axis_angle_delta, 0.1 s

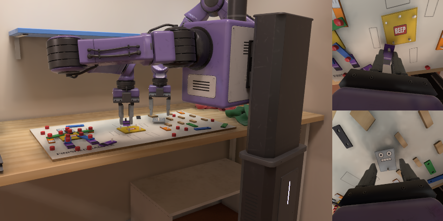R 449 -31 54, 0 0 -100, -67 -74 0, 64. L 380 201 64, 1 0 -100, -52 -85 -1, 25. Base. Camera -518 834 321, 72 -67 -19, -68 -73 1

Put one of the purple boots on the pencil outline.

right position: 0.0 0.0 0.0
left position: -4.2 0.0 -1.1; rotation: -0.01 0.03 1.00 17.8; gripper: 0.0
